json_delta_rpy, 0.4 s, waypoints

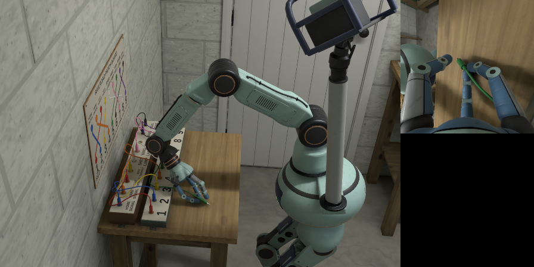R 364 145 18, -62 33 -71, 62 -34 -70, 21, tips 0 -41 149, 7 3 146, -7 3 146. Base. Camera 253 1469 1239, 7 -82 -57, -100 -9 2

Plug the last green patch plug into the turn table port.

{"arm": {"position": {"x": 0.2, "y": 0.2, "z": 0.3}, "rotation": {"roll": -0.2, "pitch": -0.2, "yaw": 0.0}, "grip": 0.10, "thumb": {"thumb_x": 0.0, "thumb_y": 8.2, "thumb_z": 1.6}, "index": {"index_x": -1.7, "index_y": -0.6, "index_z": -0.9}, "middle": {"middle_x": 1.7, "middle_y": -0.2, "middle_z": -0.8}}, "base": {"forward": 0.1, "left": 0.0, "turn_left": 0.0}}
